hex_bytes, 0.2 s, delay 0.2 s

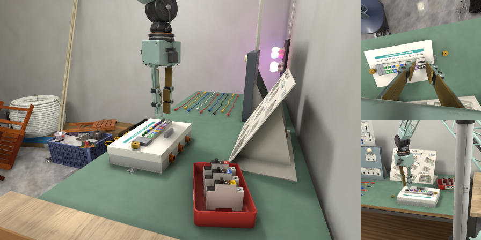R -66 226 827, -1 100 -1, 60 1 80, 38. Base. Camera 1202, 0 31 95, 100 0 0

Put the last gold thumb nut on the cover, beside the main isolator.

8239B280280380A532C86800800800
